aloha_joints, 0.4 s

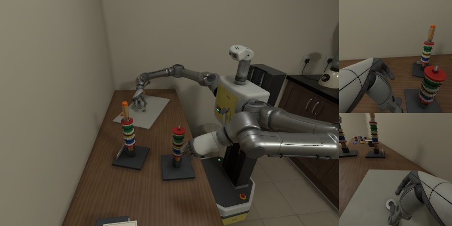R joints 52 78 -48 93 126 -61 -13, 610 -353 42, -32 38 -87, 77 64 0, 17, tips 16 27 122, 17 74 124, 7 47 80, -11 43 72. L joints 89 119 -84 118 -63 43 -148, 479 371 231, 8 -49 -87, -99 -16 0, 32, tips 14 -17 123, 16 -84 124, 7 -47 80, -11 -43 71. Torso joints 562. Base. Camera 690 834 710, -21 -83 -52, -97 23 2
[1.546, 2.079, -1.468, 2.059, -1.101, 0.754, -2.578, 0.30, 0.014, -0.017, 0.123, 0.016, -0.084, 0.124, 0.007, -0.047, 0.080, -0.011, -0.043, 0.071, 0.912, 1.362, -0.845, 1.621, 2.195, -1.070, -0.234, 0.16, 0.016, 0.027, 0.122, 0.017, 0.074, 0.124, 0.007, 0.047, 0.080, -0.011, 0.043, 0.072, 0.562, 0.000, 0.000, 0.000]

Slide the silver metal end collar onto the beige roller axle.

[1.546, 2.078, -1.468, 2.059, -1.101, 0.754, -2.578, 0.30, 0.014, -0.017, 0.123, 0.016, -0.084, 0.124, 0.007, -0.047, 0.079, -0.011, -0.043, 0.071, 0.892, 1.370, -0.852, 1.671, 2.181, -1.030, -0.214, 0.17, 0.016, 0.027, 0.122, 0.017, 0.075, 0.123, 0.007, 0.047, 0.081, -0.011, 0.044, 0.071, 0.562, 0.000, 0.000, 0.000]
